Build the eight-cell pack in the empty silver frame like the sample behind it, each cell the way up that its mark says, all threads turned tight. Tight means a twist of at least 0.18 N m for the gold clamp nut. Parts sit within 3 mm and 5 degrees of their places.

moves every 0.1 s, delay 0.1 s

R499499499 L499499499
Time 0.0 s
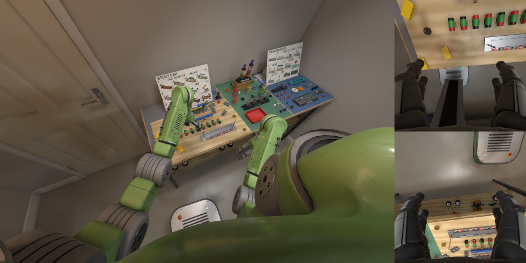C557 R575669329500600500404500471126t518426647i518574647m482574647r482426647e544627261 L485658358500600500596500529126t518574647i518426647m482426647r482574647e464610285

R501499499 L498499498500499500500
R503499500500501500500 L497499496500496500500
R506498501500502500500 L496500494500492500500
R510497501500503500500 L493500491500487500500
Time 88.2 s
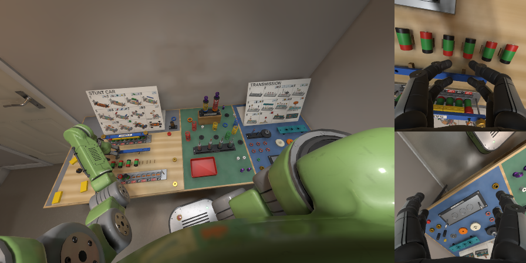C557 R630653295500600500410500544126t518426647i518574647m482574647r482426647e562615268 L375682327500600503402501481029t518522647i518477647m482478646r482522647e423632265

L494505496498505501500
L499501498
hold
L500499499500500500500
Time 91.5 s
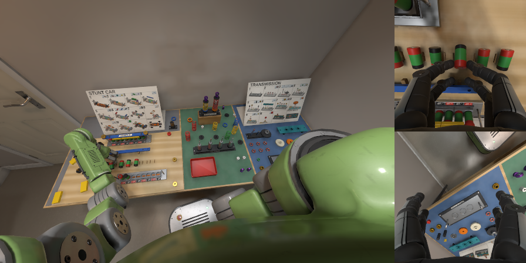C557 R629653295500600500410500544126t518426647i518574647m482574647r482426647e562615268 L373685323500600500401500489020t518518647i518482647m482483646r482517646e422632265

hold
hold
hold
Lt500495499i500508498m500505499r500496499
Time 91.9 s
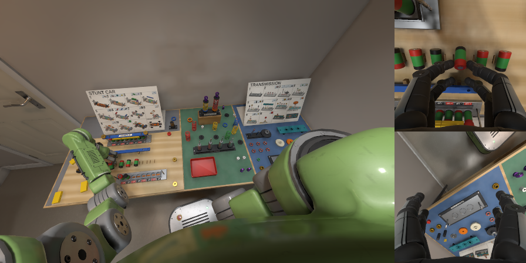C557 R630653295500600500410500544126t518426647i518574647m482574647r482426647e562615268 L373685322500600500401500489020t518518647i518482647m482483646r482517646e422632264

Lt500491497i500513495m500510497r500491497
Lt500490496i500515494m500512496r500489496
L500499499t500489496i500515494m500510496r500491497
L503495500501498500500
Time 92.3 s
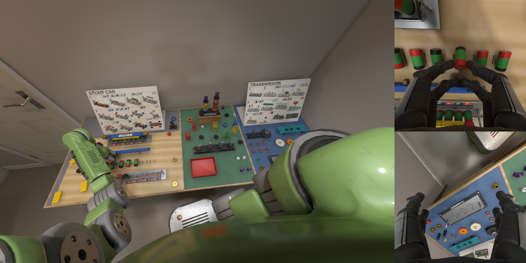C557 R630653295500600500410500544126t518426647i518574647m482574647r482426647e562615268 L373685322500600500401500489017t518517647i518483646m482492643r482508643e422632264

L509488502503494501500m500503499
L518476506506488502500
L529463510510480502500
L536458512513471505500
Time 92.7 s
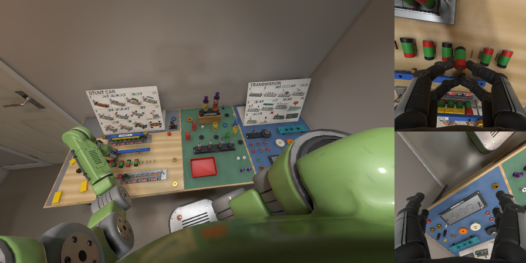C557 R630653295500600500410500544126t518426647i518574647m482574647r482426647e562615268 L379677325497600507403499476017t518516647i518483646m482493643r482507643e425633262

L539462510516462508500
L536473502517458511500
L530487490516456514500
L526497477513457517500
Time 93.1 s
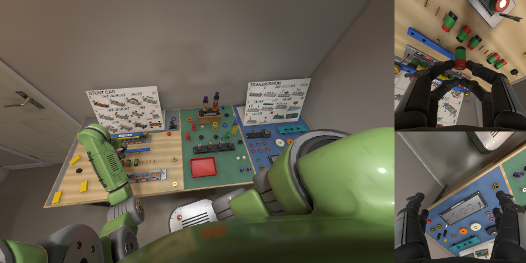C557 R629653295500600500410500544126t518426647i518574647m482574647r482426647e562615268 L393663328474594523432499426017t518516647i518483646m482493643r482507643e437638254

L523500465509459518500
L523504457506462517500
L523511454504467516500
L520519459502474513500
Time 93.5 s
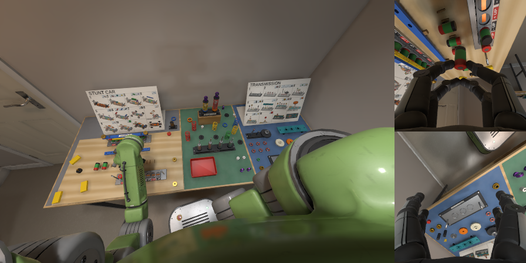C557 R629653295500600500410500544126t518426647i518574647m482574647r482426647e562615268 L403663312440579508486499401017t518516647i518483646m482494643r482507643e448643238

L515527469500482508500
L510527481499489505500
L504521491499495502500
L501512498
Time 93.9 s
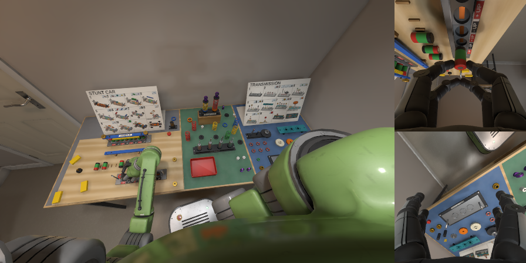C557 R629653295500600500410500544126t518426647i518574647m482574647r482426647e562615268 L409673300430571494509500400017t518516647i518483646m482494643r482507643e449644229

L500505499
hold
hold
hold
L499501500499499501500
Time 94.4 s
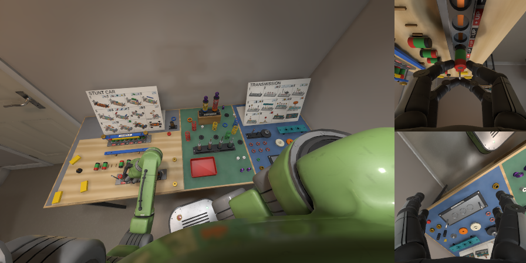C557 R629653295500600500410500544126t518426647i518574647m482574647r482426647e562615268 L409675300430571493510500400017t518516647i518483646m482494643r482507643e449644229

L499503500499499502500
L499503500
L499503499
L500502499
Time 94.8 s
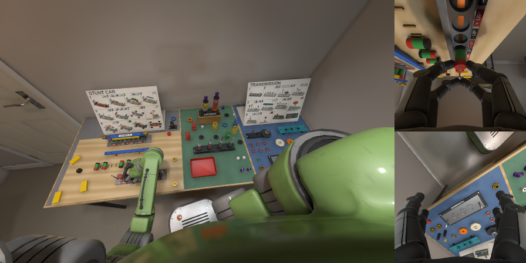C557 R629653295500600500410500544126t518426647i518574647m482574647r482426647e562615268 L409676300429570492511499401017t518516647i518483646m482494643r482507643e449644229

L501501499
L501502499
L499503499
L497502500500500498500
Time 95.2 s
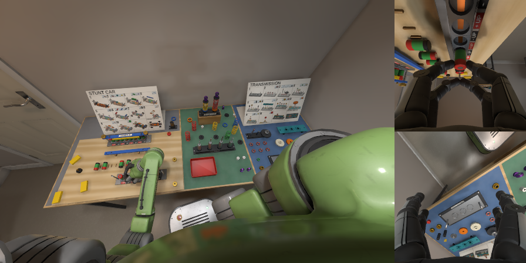C557 R629653295500600500410500544126t518426647i518574647m482574647r482426647e562615268 L409677300429570492511499401017t518516647i518483646m482494643r482507643e449644229

L496501500500500495500
L498500499501500496500
hold
hold
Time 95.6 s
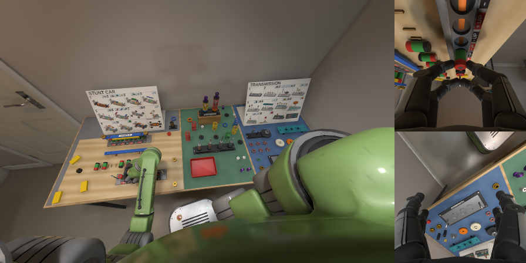C557 R629653295500600500410500544126t518426647i518574647m482574647r482426647e562615268 L409678300432573492511499401017t518516647i518483646m482494643r482507643e449644229

hold
L499500499t500495499i500508498m500501500r500499500
Lt501500500i500501500m500501500r500499500
Lt500501500i500499500m500499500r500501500
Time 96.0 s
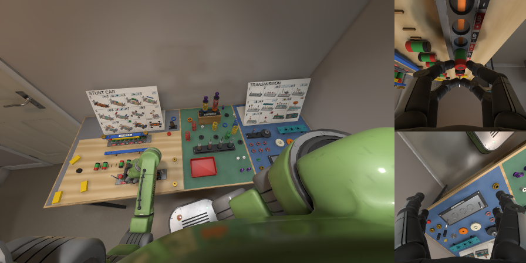C557 R629653295500600500410500544126t518426647i518574647m482574647r482426647e562615268 L409678300432573492511499401018t518517647i518483647m482493643r482507643e449644229

Lt500501500i500498500m500498500r500502500
Lt500502500i500498500m500497500r500503500
Lt500503500i500497500m500497500r500503500
Lt500505500i500496500m500491502r500509502
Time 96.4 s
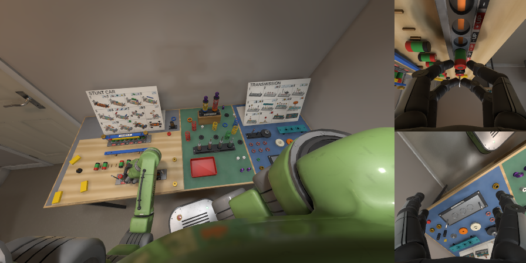C557 R629653295500600500410500544126t518426647i518574647m482574647r482426647e562615268 L409678300432573492511499401022t518519647i518481647m482491643r482509643e449644229

Lt500503499i500497499m500489502r500510502
Lm500490503r500510503
Lm500493502
Lr500504501
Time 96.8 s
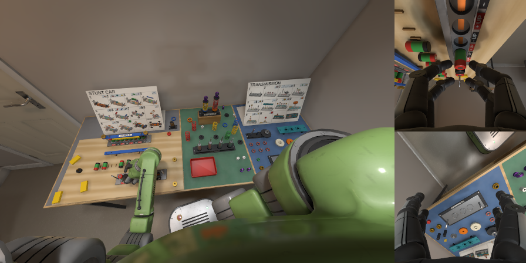C557 R629653295500600500410500544126t518426647i518574647m482574647r482426647e562615268 L409678300432573492511499401029t518523646i518478646m482481646r482519646e449644229

hold
hold
Lm500499500
L499496500
L498490501500501499500
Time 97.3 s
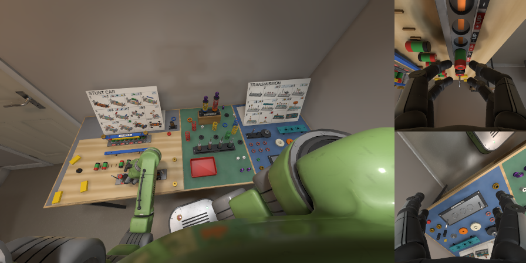C557 R629653295500600500410500544126t518426647i518574647m482574647r482426647e562615268 L409678300432573492511499401029t518523646i518477646m482478646r482522646e449644229

L494486505500503498500
L487485513500507497500
L480488522500512494500
L473494530500518491500
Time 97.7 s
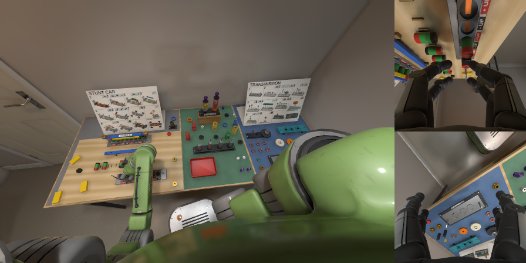C557 R629653295500600500410500544126t518426647i518574647m482574647r482426647e562615268 L405672305435576497503499400029t518523646i518477646m482478646r482522646e449644231

L469498535500523490500
L467499537499527488500
L467499535498529487500
L467499530497530487500
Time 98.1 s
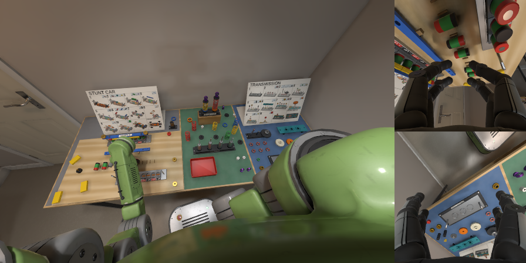C557 R629653295500600500410500544126t518426647i518574647m482574647r482426647e562615268 L392672321452586516468499405029t518523646i518477646m482478646r482522646e446644241

L467498523495531487500
L466498516493532487500
L465499509491532488500
L463499502490532490500
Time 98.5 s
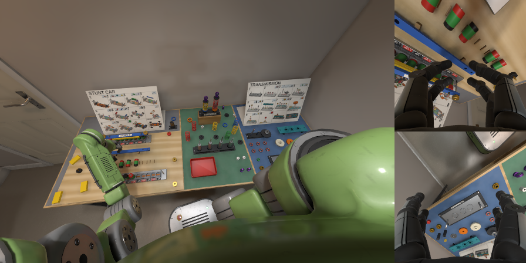C557 R629653295500600500410500544126t518426647i518574647m482574647r482426647e562615268 L378672330480595523428501430029t518523646i518477646m482478646r482522646e434639255

L460504495490531491500
L458511490489530493500
L459518487489527495500
L463523487490522497500
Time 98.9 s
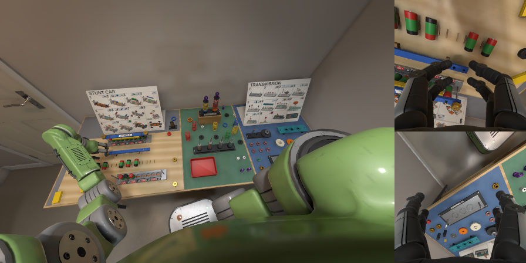C557 R630653295500600500410500544126t518426647i518574647m482574647r482426647e562615268 L361675328501599511405504469029t518523646i518477646m482478646r482522646e416628266

L471522489493516498500
L481516492496510500500
L491509496498505501500
hold
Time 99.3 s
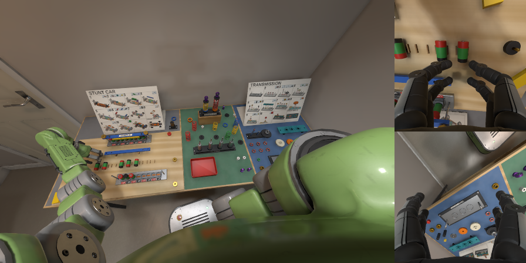C557 R630653295500600500410500544126t518426647i518574647m482574647r482426647e563615268 L350684324506600501401506489029t518523646i518477646m482478646r482522646e405619272

hold
hold
hold
hold
